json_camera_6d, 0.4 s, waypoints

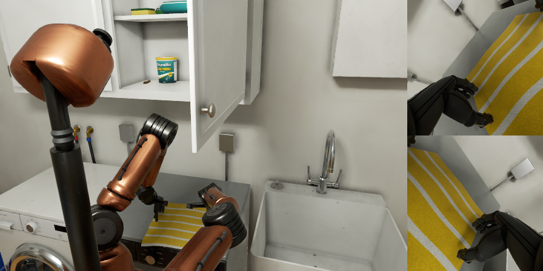R 38 355 1216, 3 94 34, 20 -34 92, 54, tips 12 6 105, 18 72 105, 3 73 105, -10 73 102. L -194 344 1263, 3 94 34, -20 33 -92, 54, tips 13 -6 105, 17 -72 105, 4 -73 105, -10 -73 102. Camera 1629, -2 -94 -33
{"right": {"position": [0.038, 0.355, 1.216], "rotation": [-0.979, -0.040, 0.202, 0.203, -0.340, 0.918], "gripper": 0.054, "thumb": [0.012, 0.006, 0.105], "index": [0.018, 0.072, 0.105], "middle": [0.003, 0.073, 0.105], "ring": [-0.010, 0.073, 0.102]}, "left": {"position": [-0.194, 0.344, 1.263], "rotation": [0.979, 0.045, -0.200, -0.203, 0.334, -0.920], "gripper": 0.054, "thumb": [0.013, -0.006, 0.105], "index": [0.017, -0.072, 0.105], "middle": [0.004, -0.073, 0.105], "ring": [-0.010, -0.073, 0.102]}}

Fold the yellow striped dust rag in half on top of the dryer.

{"right": {"position": [0.037, 0.381, 1.226], "rotation": [-0.981, -0.035, 0.189, 0.189, -0.342, 0.921], "gripper": 0.054, "thumb": [0.013, 0.006, 0.105], "index": [0.018, 0.072, 0.105], "middle": [0.003, 0.073, 0.105], "ring": [-0.010, 0.073, 0.102]}, "left": {"position": [-0.193, 0.368, 1.271], "rotation": [0.980, 0.042, -0.192, -0.195, 0.335, -0.922], "gripper": 0.054, "thumb": [0.012, -0.006, 0.105], "index": [0.017, -0.072, 0.105], "middle": [0.004, -0.073, 0.106], "ring": [-0.011, -0.073, 0.102]}}
